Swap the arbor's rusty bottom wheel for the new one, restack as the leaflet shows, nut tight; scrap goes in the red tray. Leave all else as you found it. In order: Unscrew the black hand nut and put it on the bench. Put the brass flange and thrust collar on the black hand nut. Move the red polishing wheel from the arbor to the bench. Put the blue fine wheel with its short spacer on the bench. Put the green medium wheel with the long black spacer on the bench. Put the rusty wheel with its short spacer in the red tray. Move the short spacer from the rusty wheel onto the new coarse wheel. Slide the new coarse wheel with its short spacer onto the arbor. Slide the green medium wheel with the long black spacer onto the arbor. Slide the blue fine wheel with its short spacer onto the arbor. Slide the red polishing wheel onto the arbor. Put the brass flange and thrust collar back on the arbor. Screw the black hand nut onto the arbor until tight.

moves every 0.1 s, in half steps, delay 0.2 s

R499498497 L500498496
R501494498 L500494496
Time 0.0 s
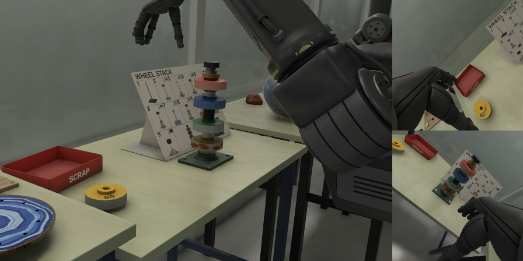C516 R592549541500600500418500557080t513490603i518589604m503590605r489590602l476588586e670539496 L482518492500600500582500443081t513510603i518411604m503410605r489410602l476412586e503475402

R501482498e500482500 L500482496e501484503
R502464497e500466500 L501464498e501466503
R500444496e499448502 L502446497e501450503
R500432496e497442505 L502432497e502444504
R499432497e497440505 L500432496e502444504
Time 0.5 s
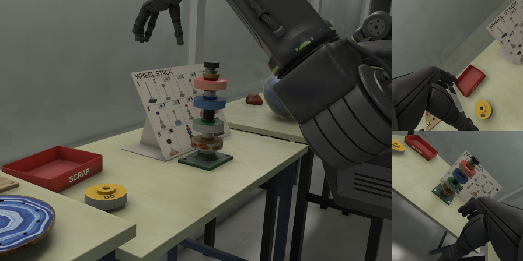C516 R592547541500600500418500557080t513490603i518589604m503590605r489590602l476588586e669537497 L482515492500600500582500443081t513510603i518411604m503410605r489410602l476412586e503473402

R499436497e498442503 L499436497e502446504
R501442498e499446502 L501444498e501448503
R502446497e500448500 L501446498e501448503
R502450497e501448498 L502450497e499448502
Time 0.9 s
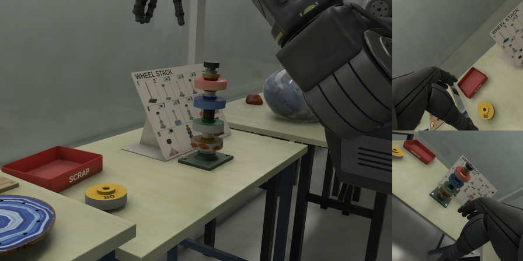C516 R592536541500600500418500557080t513490603i518589604m503590605r489590602l476588586e669528497 L482505492500600500582500443081t513510603i518411604m503410605r489410602l476412586e503464402

R500460496e503450495 L500458496e497448501
R500474496e503466495
hold
hold
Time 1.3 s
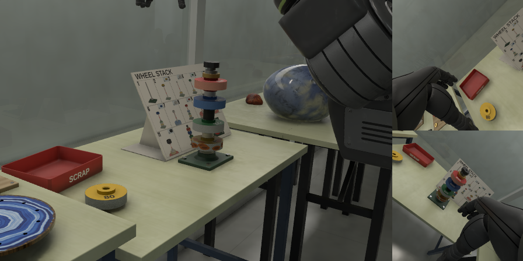C516 R592528541500600500418500557080t513490603i518589604m503590605r489590602l476588586e669519497 L482497492500600500582500443081t513510603i518411604m503410605r489410602l476412586e503455402

hold
hold
B502494506
B507483516
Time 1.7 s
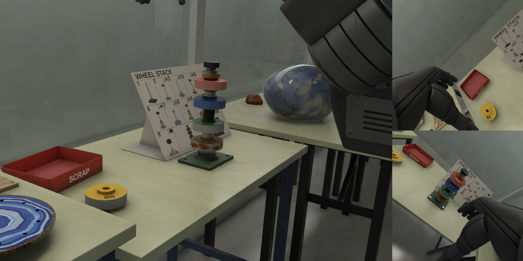C516 R592527541500600500418500557080t513490603i518589604m503590605r489590602l476588586e670517496 L482495492500600500582500443081t513510603i518411604m503410605r489410602l476412586e502452402

R501500503 B512471528
B516461537
B519453543
B521449547
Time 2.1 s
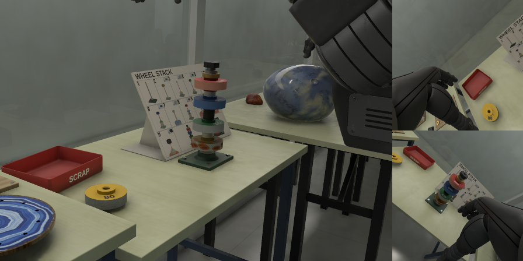C516 R586526549500600500415500552080t513490603i518589604m503590605r489590602l476588586e667517507 L479495493500600500585500448081t513510603i518411604m503410605r489410602l476412586e504453405

B522448549
B521451548
B519456543
B515463535
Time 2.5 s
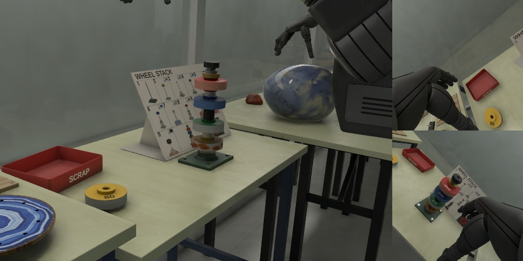C516 R569527572500600499408500540080t513490603i518589604m503590605r489590602l476588586e656517539 L471495501500600500592500460081t513510603i518411604m503410605r489410602l476412586e509453415

B511473525
B506485514
hold
hold
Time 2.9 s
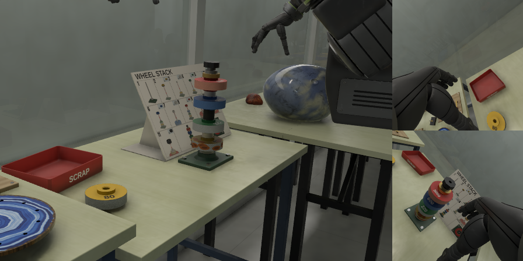C516 R556527584500600499405500531080t513490603i518589604m503590605r489590602l476588586e644517562 L465496505500600500595500469081t513510603i518411604m503410605r489410602l476412586e511452423

hold
hold
hold
hold
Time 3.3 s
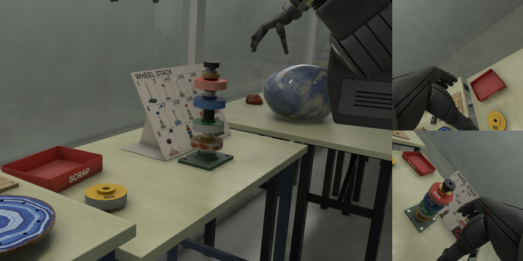C516 R556526583500600500405500531080t513490603i518589604m503590605r489590602l476588586e643517563 L465495503500600500595500470081t513510603i518411604m503410605r489410602l476412586e511452423

hold
hold
hold
R494500494499500502500
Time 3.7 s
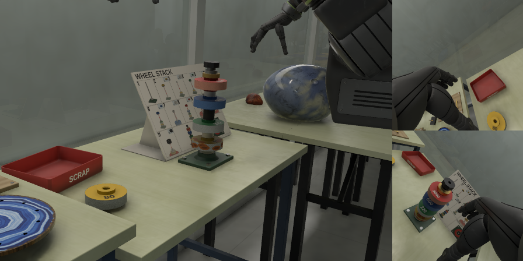C516 R556527584500600500405500531080t513490603i518589604m503590605r489590602l476588586e643517563 L465495504500600500595500470081t513510603i518411604m503410605r489410602l476412586e511452424

R477504491495498501500
R451506481491496504500e464502526
R422508467485494505500e445502540
R396506452482492508500e421498549
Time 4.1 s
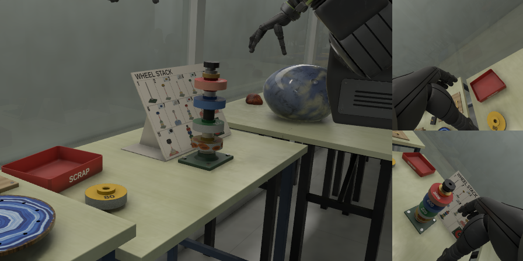C516 R554527583499600498405500530080t513490603i518589604m503590605r489590602l476588586e642517564 L465495504500600500595500470081t513510603i518411604m503410605r489410602l476412586e511452424

R378506439481492505500e408484555
R368502428482492503500e392464555
R371500423485496498500e390442550
R380494428491502495500
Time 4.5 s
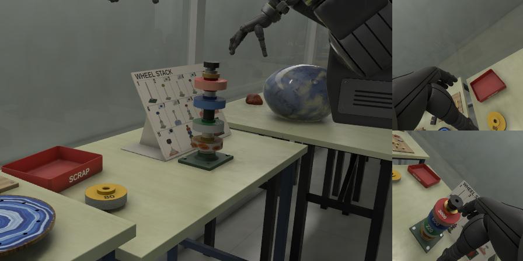C516 R536529575497599488403500526080t513490603i518589604m503590605r489590602l476588586e631516571 L465495504500600500595500470081t513510603i518411604m503410605r489410602l476412586e511452424

R396492440498510492500e399398527 Le499502506
R415490463505518491500e417382512
R440486493512528491500e436370495
R464480523517538491500e460368481
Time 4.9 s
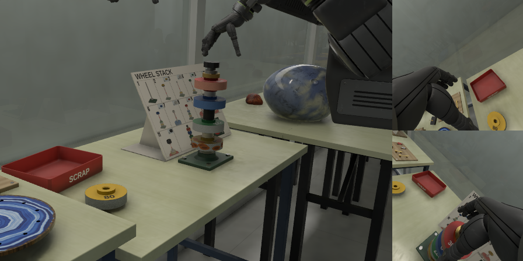C516 R517528564501598483404505527080t513490603i518589604m503590605r489590602l476588586e613504579 L465495504500600500595500470081t513510603i518411604m503410605r489410602l476412586e511452424

R485474547519544495500e479374469
R500466560519544499500e494384462
R512464567520542502500e505400459
R518464561517536503500e510420462
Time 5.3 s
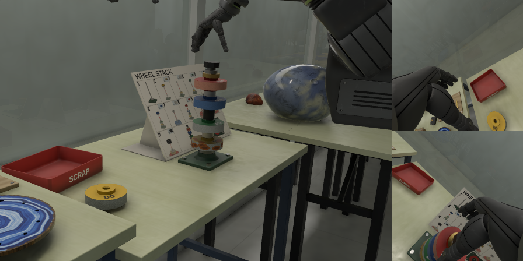C516 R510526568503599490411507546080t513490603i518589604m503590605r489590602l476588586e604484577 L465495504500600500595500470081t513510603i518411604m503410605r489410602l476412586e511452424

R519470548514526504500e510444471
R512480530508516502500e506466482
hold
hold
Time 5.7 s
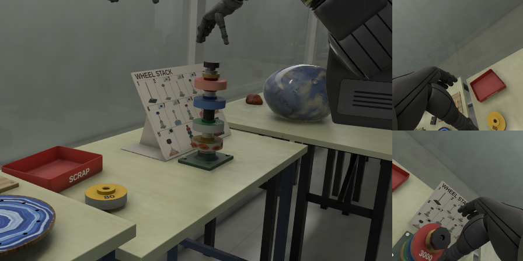C516 R512521578500600499422501562080t513490603i518589604m503590605r489590602l476588586e606470571 L465495504500600500595500470081t513510603i518411604m503410605r489410602l476412586e511452424

hold
R502498497
hold
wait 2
R503498495
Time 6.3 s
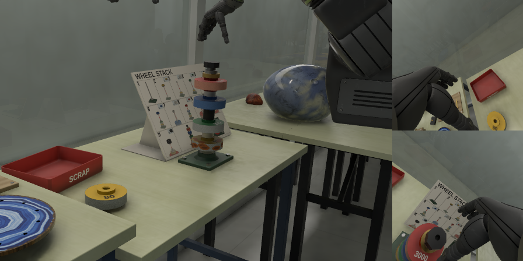C516 R513520579500600500423500564080t513490603i518589604m503590605r489590602l476588586e606468570 L465495504500600500595500470081t513510603i518411604m503410605r489410602l476412586e511452424

R504496493
hold
hold
hold
hold
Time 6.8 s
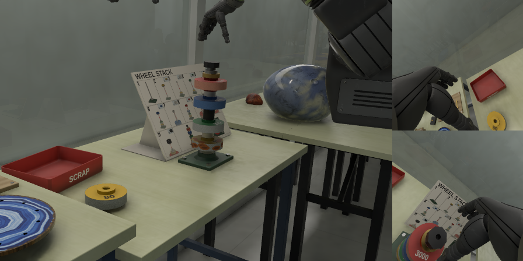C516 R513520579500600500423500564080t513490603i518589604m503590605r489590602l476588586e606468570 L465495504500600500595500470081t513510603i518411604m503410605r489410602l476412586e511452424

R501512498502510501500t500505501i500495501m500495500r500495500l500497502
R501526498502518501500t500510501i500490501m500489500r500489500l500492504
R502542497502528501500t500508501m500488500r500488500l500491504
R502552497502532501500t500505500m500495500r500495500l500497501
R502560497500534500500t500501500r500497500l500499501
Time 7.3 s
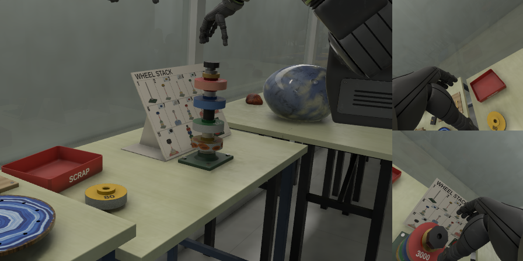C516 R513522579500600500427500568072t513497605i518581606m503582605r490582602l476582589e606467570 L465495504500600500595500470081t513510603i518411604m503410605r489410602l476412586e511452424

R504560498500530500500t500509501i500495501m500498500l500499501
R504554498500520500500t500502500i500498500
R504544498t500508500i500496500
R502526497t501517499i500491500m500495500
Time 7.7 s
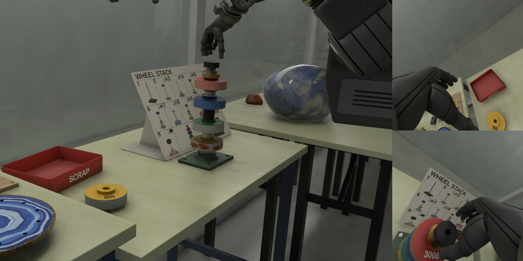C516 R513532579500600500441500581062t513503605i518577606m503578605r490577602l476579590e600466570 L465495504500600500595500470081t513510603i518411604m503410605r489410602l476412586e511452424

R502512497t500498500i500501500m500499500
Rm500501500
Rt499489499
Rt500496499
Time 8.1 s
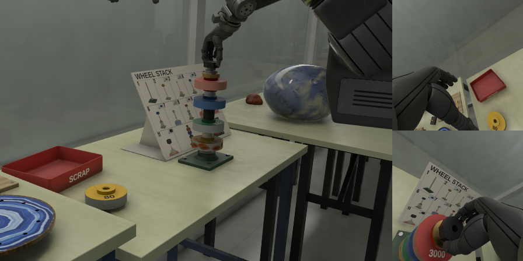C516 R513537579500600500443500582052t513509605i518573606m503574605r490577602l476578591e598467571 L465495504500600500595500470081t513510603i518411604m503410605r489410602l476412586e511452424

hold
Rt500505500i500496500m500494500r500495500l501495501
Rt500511500i500490500m500489500r500489500l501489501
Rt500513500i500489500m500488500r500488500l500489501
Rt500510500i500489500m500495500r500493500l500495500
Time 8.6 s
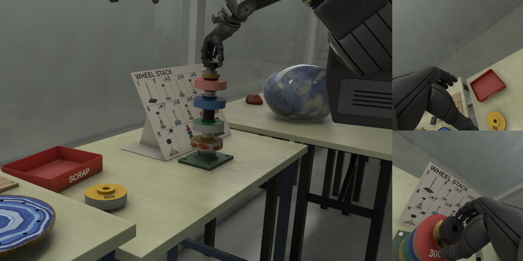C516 R513537579500600500443500582059t513503604i518576606m503575605r490576602l477577591e598467571 L465495504500600500595500470081t513510603i518411604m503410605r489410602l476412586e511452424

Rt500501500i500501500m500499500l500498500
Rt501512498i500496499m500497499
Rt502524494i499489498m500493498
Rt502528493i499485498m500491498
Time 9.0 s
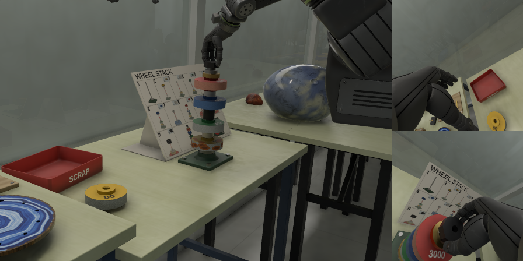C516 R513537579500600500443500582044t513512604i518569606m503568606r490565602l477567592e598467571 L465495504500600500595500470081t513510603i518411604m503410605r489410602l476412586e511452424

R501498498500486500500t502529491i499481496m500487497r500499500
R501498498500460500500m501486497r500495500l500496500
R501498498500428500500t502529491
R502498497500400500500
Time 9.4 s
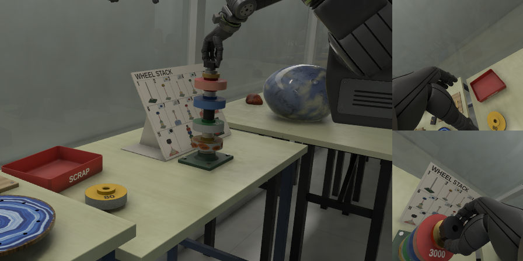C516 R513537579500600500440500580040t513515604i517568605m502568605r490564602l477566592e598467571 L465495504500600500595500470081t513510603i518411604m503410605r489410602l476412586e511452424

R500498496500384500500
R499498495501376503500t493528491i502479496m501489497
R498498492501378503500t491528491
R500498493501388503500
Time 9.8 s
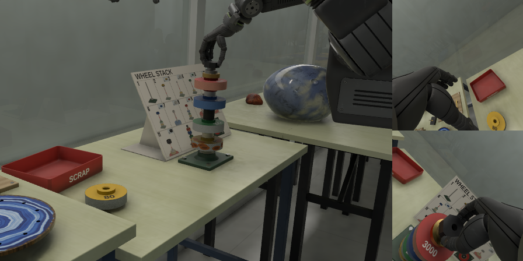C516 R513537580501600500408501538039t520516604i515569605m502566605r490560602l477562592e607476574 L465495505500600500595500469081t513510603i518411604m503410605r489410602l476412586e511452424

R501498494499414502500i502481497m501487497
R502498497499448502500t502529491i501483497
Rt503528492i501484497
Rt504527493i500485498m500488498
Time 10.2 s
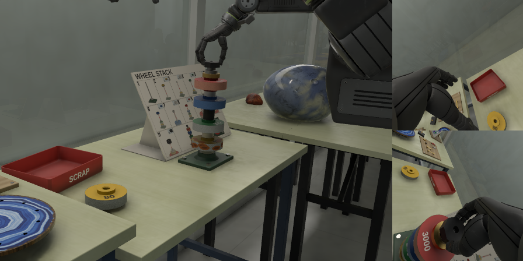C516 R513537579500600500402500480040t509515604i518567605m503568605r490560602l477562592e609489578 L465495504500600500595500470081t513510603i518411604m503410605r489410602l476412586e511452424

hold
Rt505526493i499486498
R501498498t504520496i500489499m500491498
R495500504500504500500t501507499i500496499m500497499
R487500511500506500500t499500500i500501500m500501500r500501500l500501500
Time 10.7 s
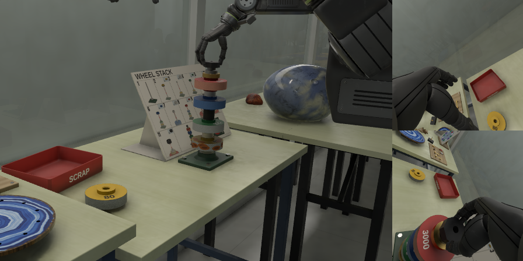C516 R513537579500600500403500475040t509514604i518567605m503568606r490560602l477562592e609490578 L465495504500600500595500470081t513510603i518411604m503410605r489410602l476412586e511452424

R470500520500508500500t499499500i500502500m500502500r500502500l500502500
R452500523502510501500i500503500m500503500r500503500l500503500
R440500512502510501500t499501499i500503500m500503500r500503500l500503500
R437498493502510501500t500499499i500506500m500506500r500507500l500507500
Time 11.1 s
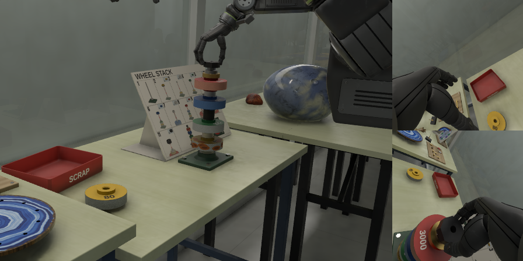C516 R511537581500600500403500477046t510509604i518567605m504568606r490561602l477563592e606487578 L465495504500600500595500470081t513510603i518411604m503410605r489410602l476412586e511452424

R445498471500508500500t503494500i500510500m500510500r500513500l500510500
R460496454499508502500t506495501i500507500m500507500r500512500l500509499
R484496444499510502500t510496501i499502500m500502500
R507496444501512503500t514498502m500498500l500503499
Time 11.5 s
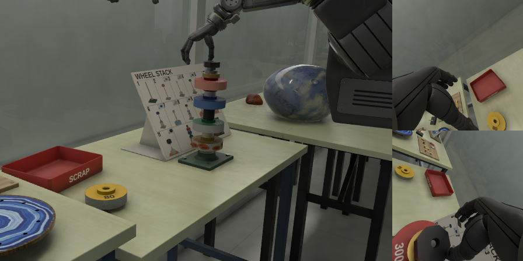C516 R501537582501600500402501482059t505504603i518575605m503575606r490569602l477572592e596479577 L465496505500600500595500470081t513510603i518411604m503410605r489410602l476412586e511452424

R533496455502512501500t519496502
R552498470500512500500e542490495
R561500498500512500500t513486499e551504500
R556500523499510502500t505486498e549516503
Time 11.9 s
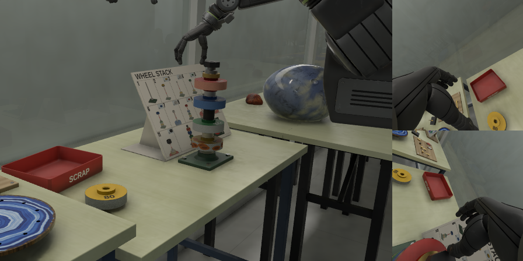C516 R499537574500600501401500486052t509512605i517577605m503577606r490576602l477577591e595475575 L464496504500600500595500470081t513510603i518411604m503410605r489410602l476412586e511452423

R538500543500510500500t502488498
R516500548498510499500t493499500
R492498546501510498500t491503501
R473496538501508498500t494505501
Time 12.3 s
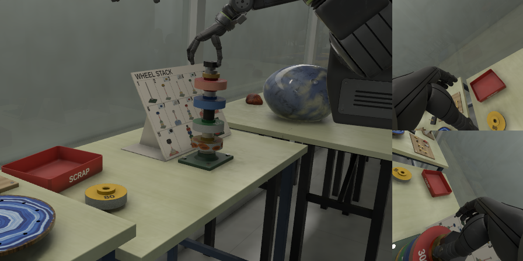C516 R508537576499600500400499493067t523497604i517577605m503576606r490577602l477578591e603477575 L466495504500600500595500469081t513510603i518411604m503410605r489410602l476412586e511452424

R460496525502508501500t493509501
R448496509500508500500t493512501
R447498483500510500500t497514501
R458498462500510500500t502513501
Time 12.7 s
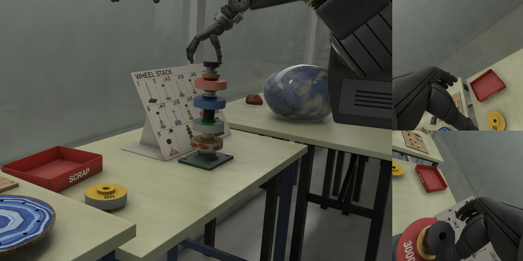C516 R506537584500600500400500498071t514493603i517577605m503576606r490577602l477578591e600477575 L466495504500600500595500469081t513510603i518411604m503410605r489410602l476412586e511452424

R480496447501510503500t506511501
R505496443501510503500t510506501
R532496454501510503500t510499501e514462480
R549498468500510500500t509494501
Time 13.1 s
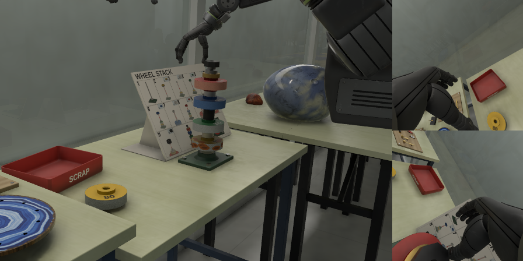C516 R498537581501600500400501502054t505510604i517577605m503576606r490577602l477578591e593472573 L464496504500600500595500470081t513510603i518411604m503410605r489410602l476412586e511452423

R556500491500510500500t506490501
R556502511500510500500t502486500
R544502535500510500500t497484500
R528500548500510500500t494485499
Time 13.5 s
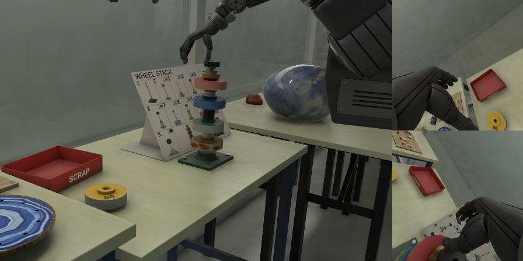C516 R503536575500600501400499508049t519515605i517577605m503576606r490577602l477578591e597466570 L465495504500600500595500470081t513510603i518411604m503410605r489410602l476412586e511452424

R503500555500510500500t490489499 L502500501
R481498549500508500500t489497499
R462498534501508498500t491502500
R450498515501508498500t491507501
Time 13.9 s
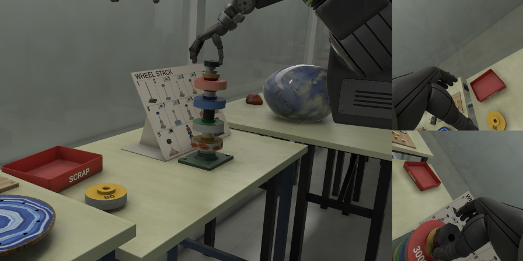C516 R508536581499600500401499514069t521495604i517577605m503576606r490577602l477578591e602468571 L465495504500600500595500469081t513510603i518411604m503410605r489410602l476412586e511452424

R449498489500508500500t495509501
R456496468502510501500t500510501
R475496451501510503500t506509501e458454469
R498496443501510503500t510506502
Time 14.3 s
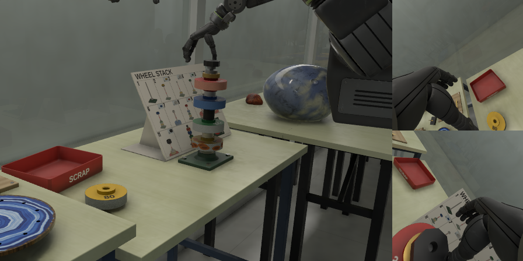C516 R502536586501600500402501518069t504495603i517577605m503576606r490577602l477578591e594468572 L465495505500600500595500469081t513510603i518411604m503410605r489410602l476412586e511452424

R523496449499512502500t512501502
R545498459500512500500t512494502e518466476
R557500482500512500500t512487501e537488492
R560502505500510500500t508482500
